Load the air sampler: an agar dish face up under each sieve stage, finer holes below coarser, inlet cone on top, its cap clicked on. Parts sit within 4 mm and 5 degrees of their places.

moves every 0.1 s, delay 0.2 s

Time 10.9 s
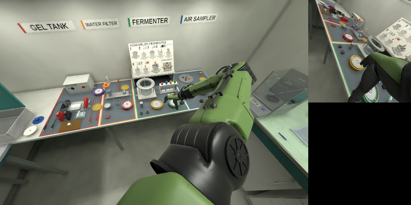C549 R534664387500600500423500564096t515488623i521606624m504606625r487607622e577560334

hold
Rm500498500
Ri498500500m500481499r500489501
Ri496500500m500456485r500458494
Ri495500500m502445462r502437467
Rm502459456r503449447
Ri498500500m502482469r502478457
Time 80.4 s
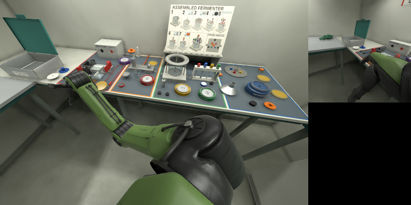C549 R387603352453588489451484585096t516490623i521609623m504653602r482645597e470609301

R509495515517493496500
R509496515517494495500
R508496514517494495500
R507497514517494495500
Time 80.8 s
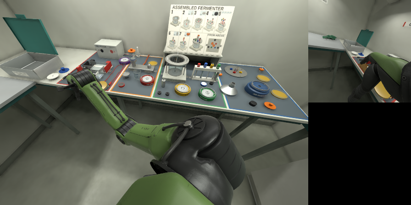C549 R391600359458591507441467573096t516490623i521609623m504653602r482645597e473610303

R507498513517494495500
R507499513516494494500
R507500512516495494500
R506501512517495494500
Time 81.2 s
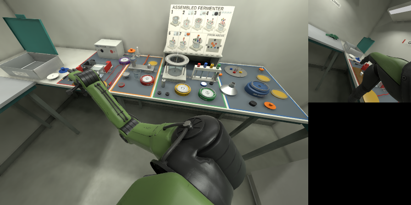C549 R395599366463589526432455558096t516490623i521609623m504653602r482645597e476611305

R506501512517495494500
R505502512517495493500
R505503511517495493500
R505504510516496493500
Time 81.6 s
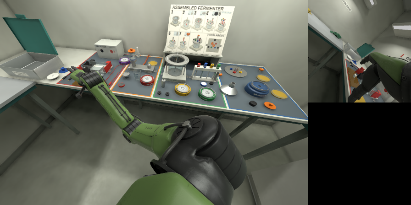C549 R398599372468583545424449540096t516490623i521609623m504653602r482645597e479613306

R505505510516496493500
R504506509517496493500
R504507508517496493500
R504507508517496493500
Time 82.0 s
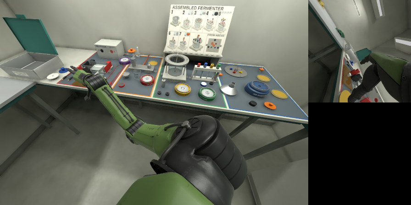C549 R400600377473573562416450523096t516490623i521609623m504653602r482645597e482615306

R504509507517497492500
R504510507516497492500
R503512506516497492500
R503512505517497492500
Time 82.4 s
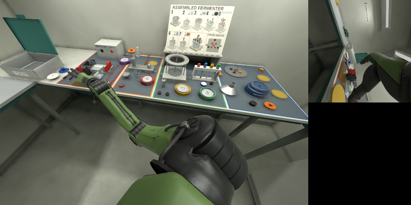C549 R401602381476558577411456506096t516490623i521609623m504653602r482645597e485618304

R504513503517497492500
R504515502517498492500
R504516502516498492500
R504517500517498492500
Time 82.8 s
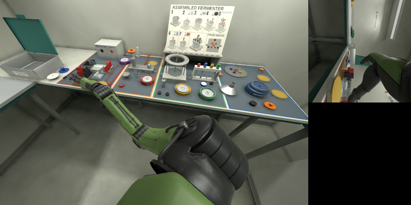C549 R403607384478541589406467492096t516490623i521609623m504653602r482645597e489621302

R505519499517498492500
R505521497516499492500
R506522496516499492500
R506521494515499492500
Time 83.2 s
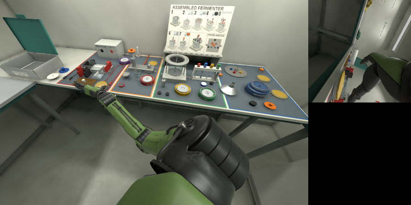C549 R405613384479520596403481483096t516490623i521609623m504653602r482645597e493625298

R506520493514499493500
R505516494511500495500
R504512496508500496500
R502506498
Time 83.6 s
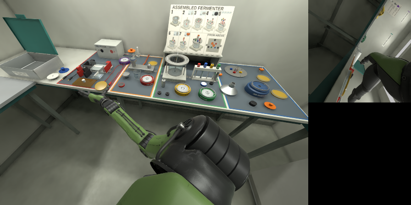C549 R407621382479501598402496479096t516490623i521609623m504653602r482645597e497628294

R500502499501500499500
hold
R500500500500500500500
hold
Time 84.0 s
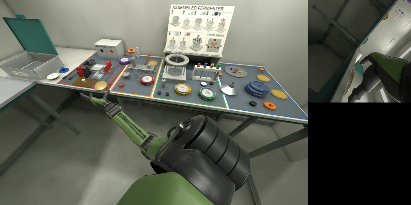C549 R408624381479495598402502479096t516490623i521609623m504653602r482645597e498629293

R500500501
R498500508
R496500517500501500500
R496500522
R496501523500501500500
R496500521500501500500
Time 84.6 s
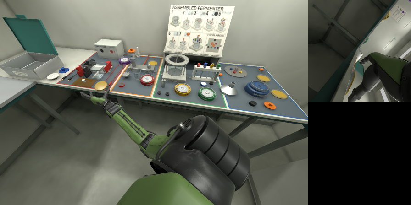C549 R408624384479494598402501479096t516490623i521609623m504653602r482645597e497628295

R496499519500501500500
R497500517500501500500
R497500515
R498500511500501500500
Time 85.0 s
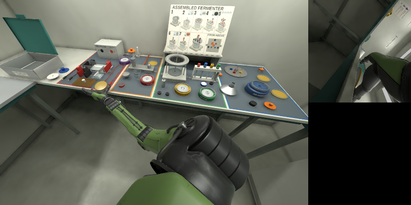C549 R406625393481494598402501481096t516490623i521609623m504653602r482645597e493623302

R498499509
R499500506
R499499505
hold
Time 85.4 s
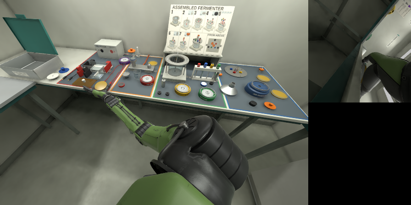C549 R405625399483494598402501483096t516490623i521609623m504653602r482645597e491620306

R500500501500500500500t502500500
Rt506499500
Rt505499500
Rt505500500i500493503
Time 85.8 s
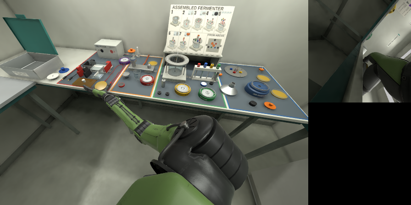C549 R405624400483494598401501483096t517490623i521609623m504653602r482645597e490619307

Rt506500500i500491503
Rt506500500i500489503
hold
Rt506501500i500493501
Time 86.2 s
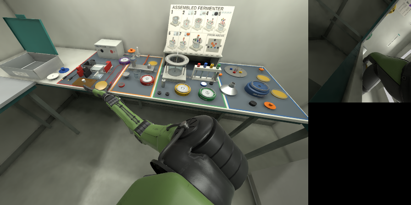C549 R405624400483494598401501483096t521488623i521602625m504653602r482645597e490619307

Ri501491501
Ri500489501
Ri500488501
Ri500486501
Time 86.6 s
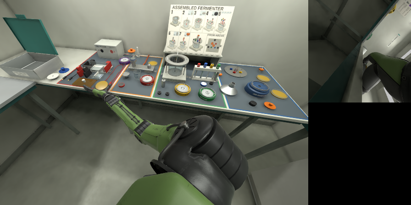C549 R405624400483494598401502483096t524486622i522593627m504653602r482645597e490619307

Ri499486501
hold
hold
hold
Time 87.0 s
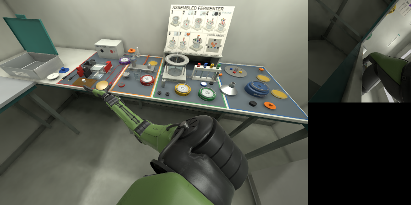C549 R405624400483494598401501483096t525484621i521588627m504653602r482645597e490619307

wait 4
R500498500
R500495500
R500492500
R500491500
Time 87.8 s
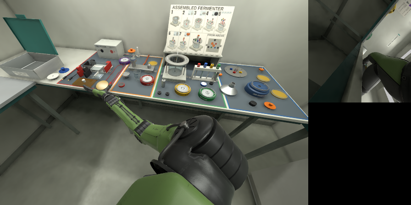C549 R405624400483494598401501483096t526484621i521587627m504653602r482645597e490619307

R500491500
R500492500
R500495500
hold
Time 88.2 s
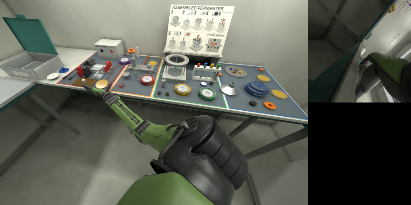C549 R405621400483494598401501483096t527483621i521587628m504653602r482645597e491619307

hold
hold
R500490500501500502500
R500480500502500505500
R502476500500499509500
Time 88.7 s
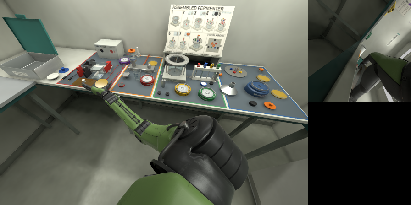C549 R405620400483494598401501483096t527483621i521587628m504653602r482645597e491619307

R503478501496499511500
R505481502493499514500
R505483502491498515500
R507486502490498516500
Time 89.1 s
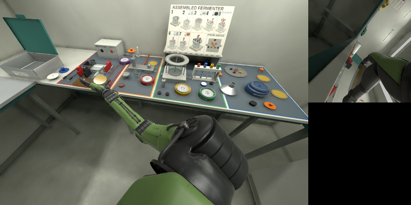C549 R406611400483493598402490482096t527483621i521587628m504653602r482645597e492619308

R508488502490497516500
R510489502490497516500
R510489502490497515500
R511490502489496515500
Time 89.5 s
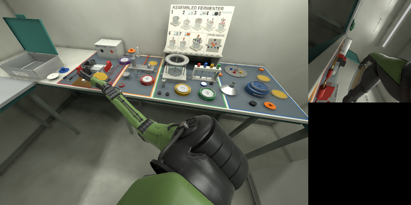C549 R408605401480503598408466482096t527483621i521587628m504653602r482645597e494619310

R512491501489496515500
R513492501489496515500
R513492502490495515500
R514493502489495515500
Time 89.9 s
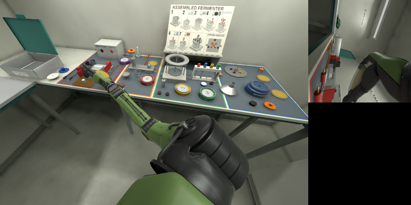C549 R413602402473514595419443485096t527483620i521587628m504653602r482645597e499620311

R515494502489495515500
R515494501489494515500
R516494501489494515500
R517495501489493514500
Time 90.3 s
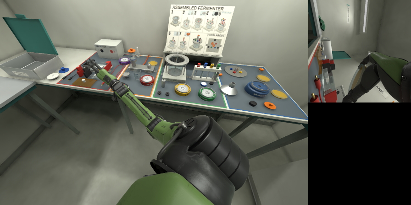C549 R418599402462522590434425491096t527483620i521587628m504653602r482645597e506621314

R517495500489493514500
R518496500489493513500
R519496500489492513500
R519497500489492513500
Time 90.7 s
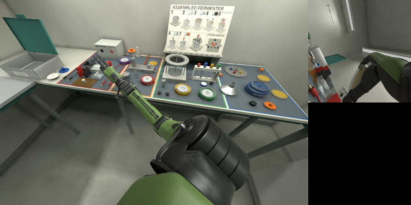C549 R425597402449527582452412498096t527483620i521587628m504653602r482645597e514621316

R519496499489491512500
R520497499488491511500
R520497499488490511500
R520497499488490511500
